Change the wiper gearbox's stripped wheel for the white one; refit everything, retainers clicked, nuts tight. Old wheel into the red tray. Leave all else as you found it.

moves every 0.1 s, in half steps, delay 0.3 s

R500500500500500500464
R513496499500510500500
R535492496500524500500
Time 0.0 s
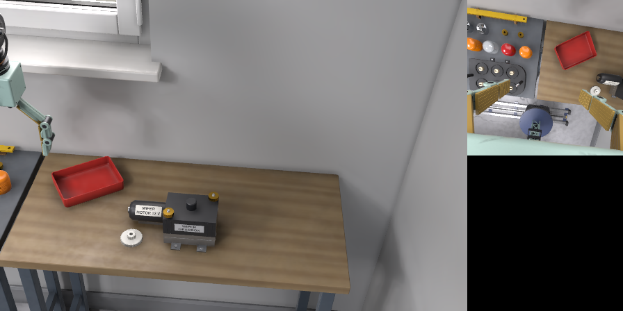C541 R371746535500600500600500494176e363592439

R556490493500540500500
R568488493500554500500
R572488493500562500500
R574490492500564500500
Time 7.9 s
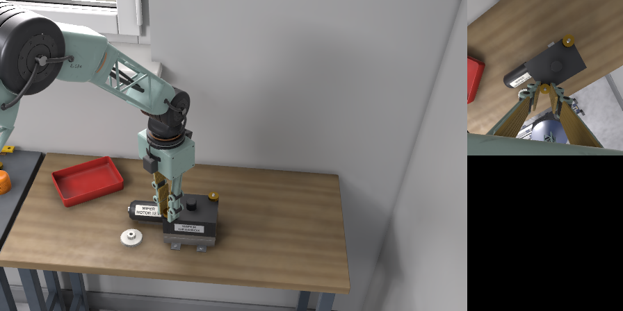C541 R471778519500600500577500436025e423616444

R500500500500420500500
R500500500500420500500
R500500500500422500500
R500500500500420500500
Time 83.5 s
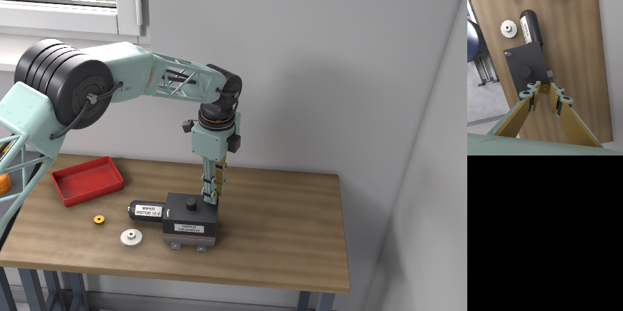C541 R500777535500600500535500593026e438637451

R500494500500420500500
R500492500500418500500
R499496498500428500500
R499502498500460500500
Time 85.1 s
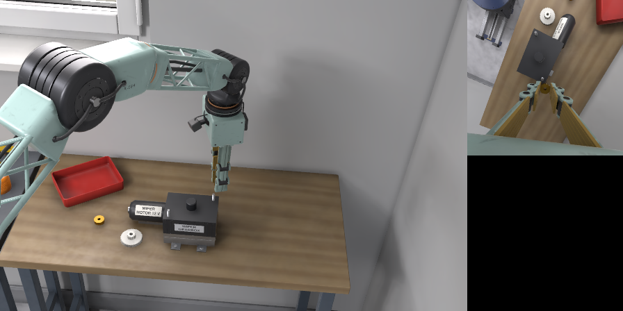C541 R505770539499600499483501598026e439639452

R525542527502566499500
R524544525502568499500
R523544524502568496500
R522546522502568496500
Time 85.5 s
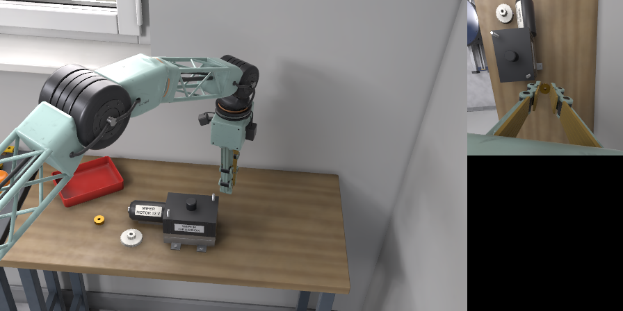C541 R511778546499600499534501594026e444653457

R518548520502566499500
R514550517502564499500
R509552511502556499500
R505550504501544497500
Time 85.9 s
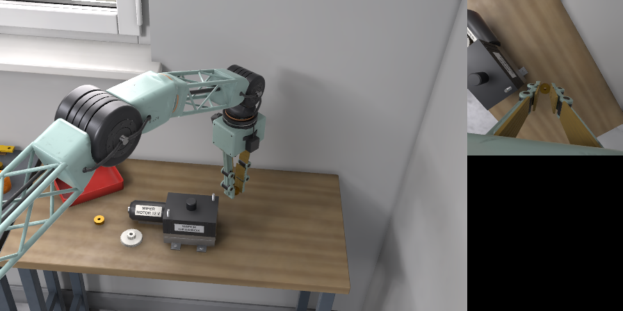C541 R516788551500600499576501565026e447666461

R503540501502524499500
R500528500502508499500
R499516498
R500508500500500500518
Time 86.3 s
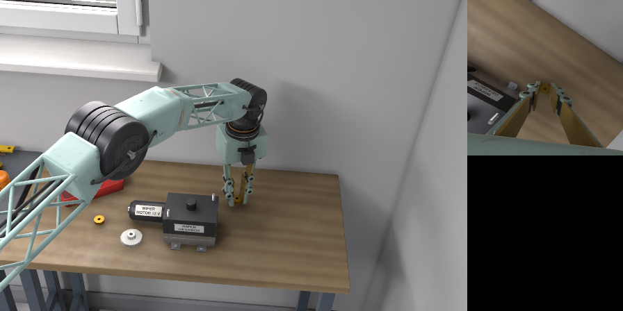C541 R517799553500600499595500532026e450677464

hold
hold
hold
hold
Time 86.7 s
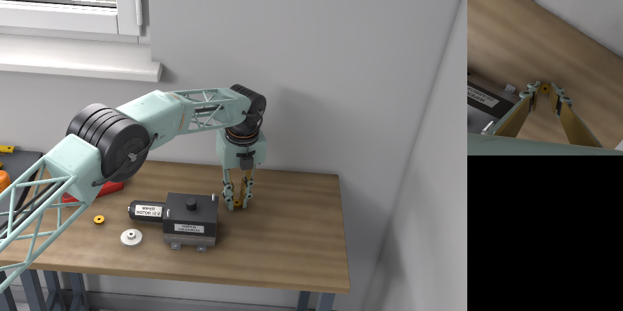C541 R518802553500600500595500530027e450678464

hold
R500482500
R500462500500504500500
R497444499500518500503
R496440498500532500503
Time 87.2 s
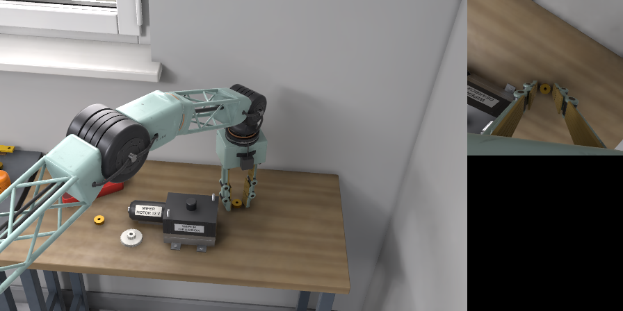C541 R517802553500600500595500530044e450678464

R488442491500550500500
R481444483500562500500
R473450477498566501500
R468456472498568501500
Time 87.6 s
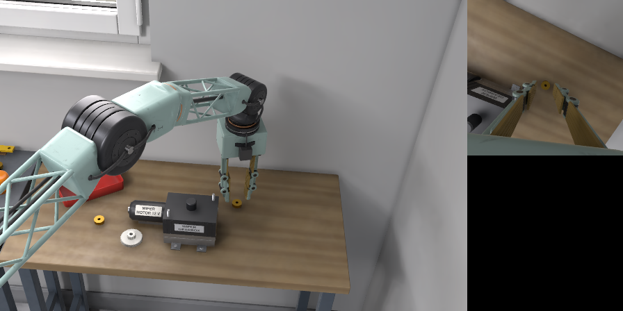C541 R517791552500600500598500518047e449671462

R462462471498568501500
R460462467498568501500
R460464467499568503500
R459468466499568503500
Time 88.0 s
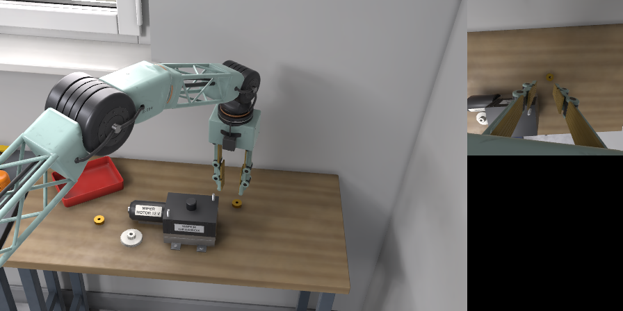C541 R512781548501600501595500468047e444656458

R457472465498568504500
R454474464498568504500
R457478465497568502500
R454482464497568502500
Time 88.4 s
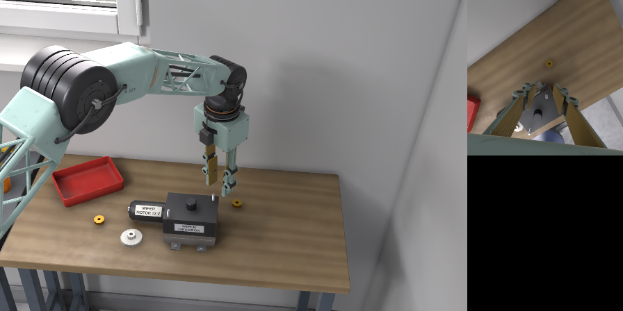C541 R503773540501600502566500425047e438639453

R453492462497560502500
R456502463499548503500
R469522474499530503500
R484542484497514502500
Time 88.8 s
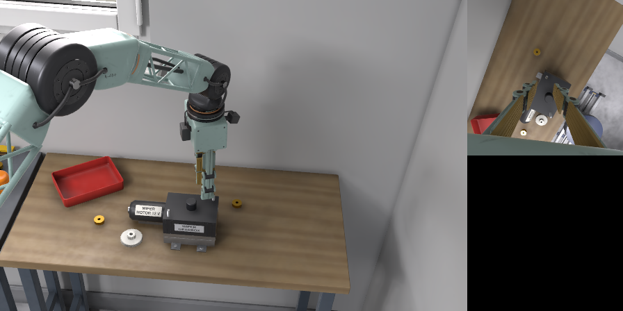C541 R493768533501600501520501402047e432627448

R495544496497504502500
R497532499
R500516500
R500508500500500500460
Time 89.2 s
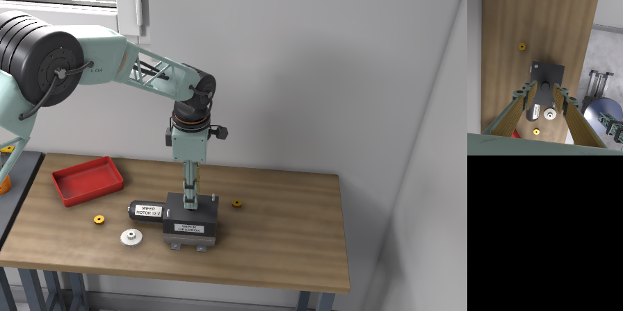C541 R486773527501600501494501400047e429622446

R500502500500500500460
R500500500500500500460
R501500502500500500463
hold
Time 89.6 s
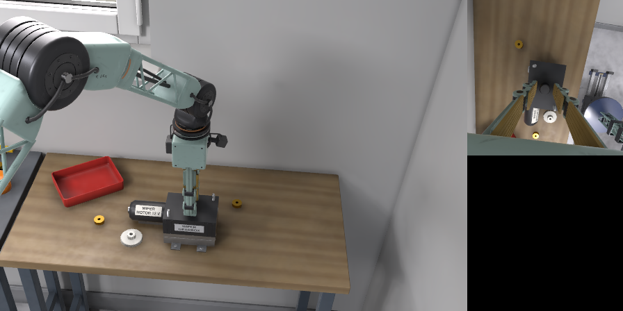C541 R486777526500600500494500400047e430625447

hold
hold
hold
hold
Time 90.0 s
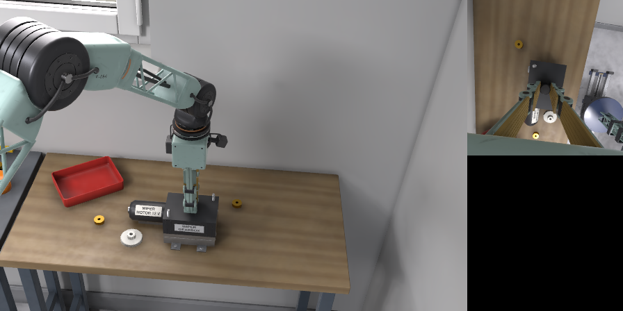C541 R486778527500600500494500400027e430625447

hold
R500484500
R500468500
R499456498
R500456500
R500458500
R500458500
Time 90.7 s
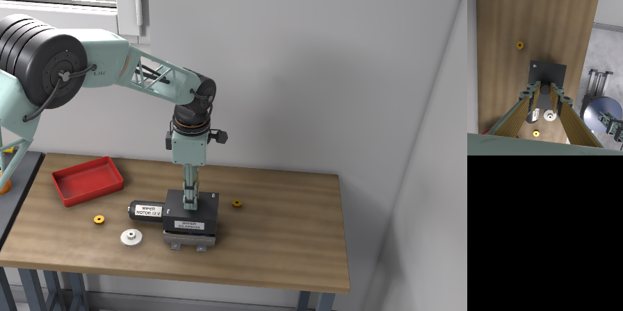C541 R486773527500600500494500400027e430624446

R500458500
R500458500
R500456500
R502456499
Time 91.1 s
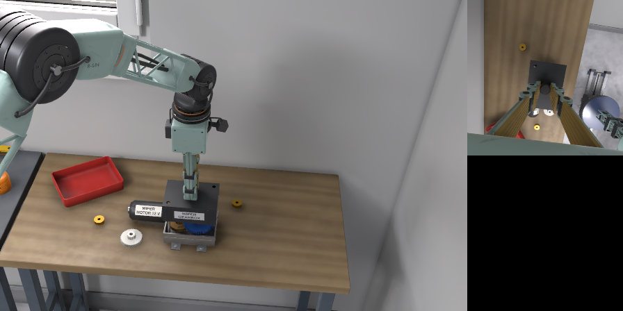C541 R486764527500600500494500400027e428620444

R514464492
R530476485
R556498473
R578516462
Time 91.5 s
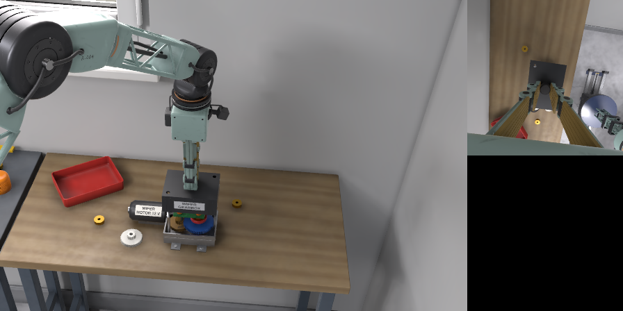C541 R486755526500600500494500400027e426616441

R587536459
R588542456
R586548457
R581556460
